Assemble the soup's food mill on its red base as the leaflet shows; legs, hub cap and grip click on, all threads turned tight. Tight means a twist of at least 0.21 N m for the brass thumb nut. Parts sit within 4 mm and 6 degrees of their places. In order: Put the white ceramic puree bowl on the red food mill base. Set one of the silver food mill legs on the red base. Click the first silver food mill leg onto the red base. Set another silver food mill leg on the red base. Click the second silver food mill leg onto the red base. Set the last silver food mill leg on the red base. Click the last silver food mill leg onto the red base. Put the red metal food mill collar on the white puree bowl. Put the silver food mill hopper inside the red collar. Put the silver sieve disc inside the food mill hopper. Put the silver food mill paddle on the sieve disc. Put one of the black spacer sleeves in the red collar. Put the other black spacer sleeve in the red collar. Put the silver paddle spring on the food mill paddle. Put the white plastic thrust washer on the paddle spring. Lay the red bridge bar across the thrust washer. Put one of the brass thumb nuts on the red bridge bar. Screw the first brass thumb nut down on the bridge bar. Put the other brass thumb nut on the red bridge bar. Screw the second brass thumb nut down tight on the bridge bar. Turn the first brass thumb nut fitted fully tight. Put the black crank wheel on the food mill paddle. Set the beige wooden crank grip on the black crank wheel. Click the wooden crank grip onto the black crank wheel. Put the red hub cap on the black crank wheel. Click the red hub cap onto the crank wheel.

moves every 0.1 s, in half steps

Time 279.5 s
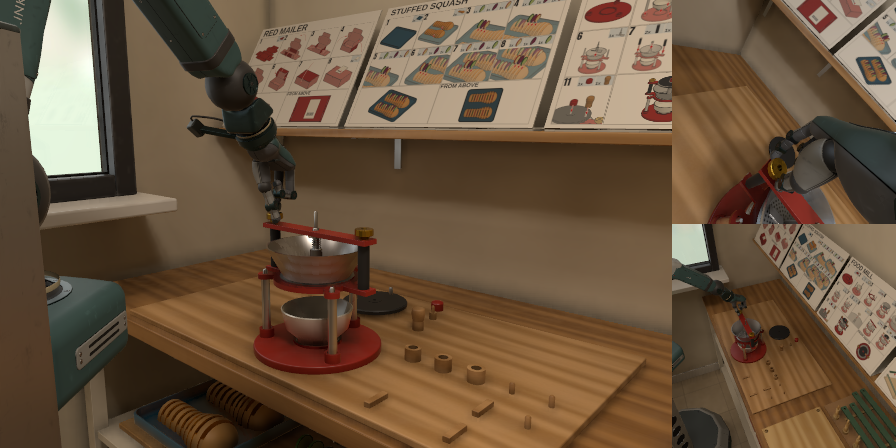C510 R474539490500600500553500585005t503533625i527560626m507544569e425434403

Rt511505498i493494497
Rt512506498i493494497
Rt511507498i493493498
Rt510508498i495492498
hold
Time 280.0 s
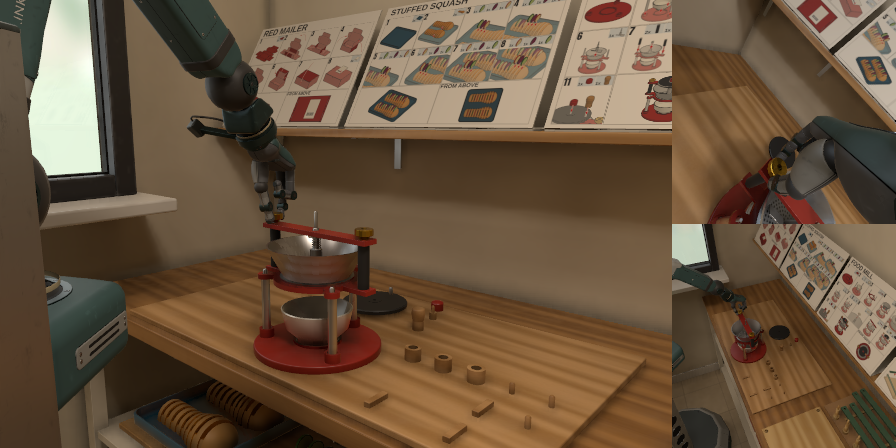C510 R474539490500600500553500585011t513528625i517565626m507544569e425434403

R500500500t504499500i498501500
Rt503496500i499504500
Rt501495500i499505500
Rt495497499i504503499
Rt488501500i511499500
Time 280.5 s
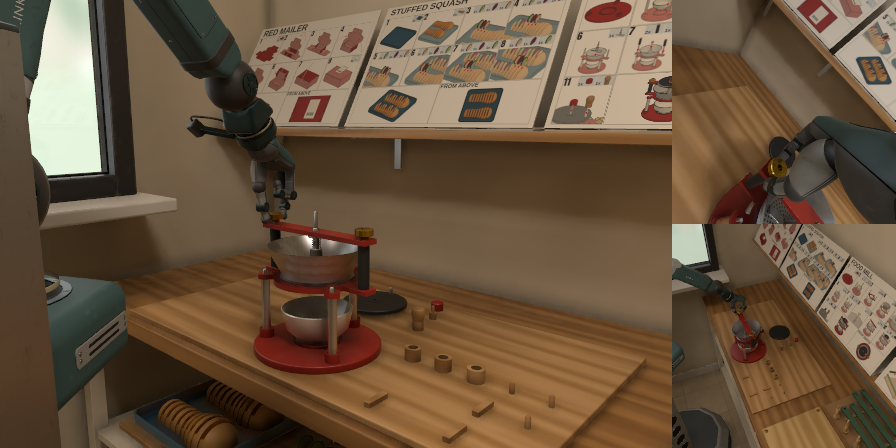C510 R474539490500600500553500585018t515523625i516569626m507544569e425434403

Rt483506500i515494500
Rt486508500i513493500
Rt494509499i505492499
Rt503510499i498491498
Rt508510499i495490498
